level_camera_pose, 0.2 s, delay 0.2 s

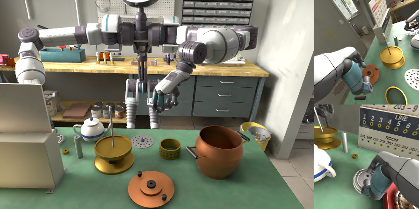R -521 648 907, 37 93 1, 5 -1 -100, 10, tips 24 36 133, 26 78 135, 9 54 83. L 41 390 752, 0 100 0, 73 0 68, 20, tips 24 -30 133, 25 -87 135, 8 -54 93. Base. Camera 1482, 1 43 90, 100 -2 0
R370662477537593501505499400010t500500500i500500500m500500500 L510597438500600500573500568020t500500500i500500500m500500500 B500500500

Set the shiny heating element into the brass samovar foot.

R370660477537593501505499400000t501507497i502491496m500501496 L510597438500600500573500568021
